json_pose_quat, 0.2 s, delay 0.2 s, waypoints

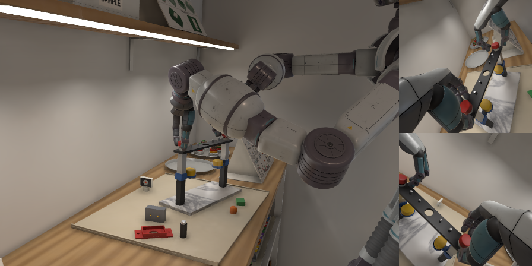R 619 78 1058, 0 0 -100, 99 -13 0, 39, tips 21 28 153, 34 88 154, 9 87 154. L 708 323 1057, 0 1 -100, -52 85 0, 39, tips 21 -28 153, 34 -88 155, 9 -88 154. Base. Camera 303 1468 1327, 28 -94 -19, -95 -30 5
{"right": {"position": [0.619, 0.078, 1.058], "rotation": [0.000, 0.750, 0.661, -0.002], "gripper": 0.039, "thumb": [0.021, 0.028, 0.153], "index": [0.034, 0.088, 0.154], "middle": [0.009, 0.087, 0.154]}, "left": {"position": [0.708, 0.323, 1.057], "rotation": [0.003, -0.271, 0.963, 0.003], "gripper": 0.039, "thumb": [0.021, -0.028, 0.153], "index": [0.034, -0.088, 0.155], "middle": [0.009, -0.088, 0.154]}, "base": [0.000, 0.000, 0.000]}

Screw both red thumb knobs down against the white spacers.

{"right": {"position": [0.618, 0.077, 1.061], "rotation": [-0.003, 0.515, 0.857, -0.003], "thumb": [0.022, 0.028, 0.153], "index": [0.034, 0.087, 0.154]}, "left": {"position": [0.707, 0.322, 1.060], "rotation": [-0.001, -0.551, 0.834, 0.004]}}
